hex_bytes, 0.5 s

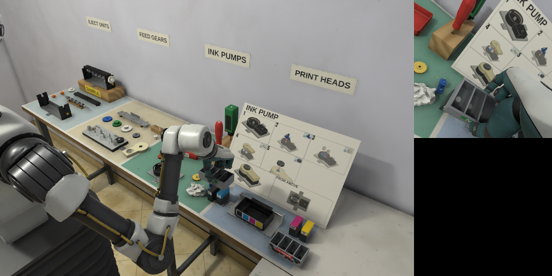R 18 651 771, 0 100 0, 62 0 78, 31, tips 13 17 124, 13 81 125, 6 45 62, -10 43 56, -22 42 51. Base. Camera 803, -1 55 83, 100 2 0

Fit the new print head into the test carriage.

69985C84C800800800D4A800800800800800800800800800800800800800800800800800800
